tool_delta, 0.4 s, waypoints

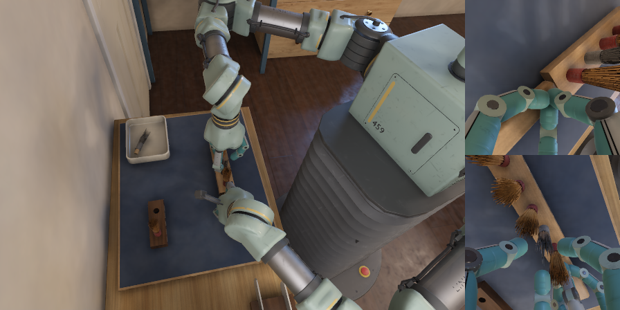R 10 646 428, 0 100 0, 68 0 -73, 36, tips 0 -26 146, 22 13 147, -22 13 147. L 29 718 341, -13 81 57, -15 -58 80, 3, tips 0 13 147, 7 3 141, -7 4 141. Base. Camera 756, 4 83 56, 100 -5 0

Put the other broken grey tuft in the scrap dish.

R501500556500500500490t500504500i496498500m505498500 L498492510501499499498t500496498i499490503m502490503 B500500500
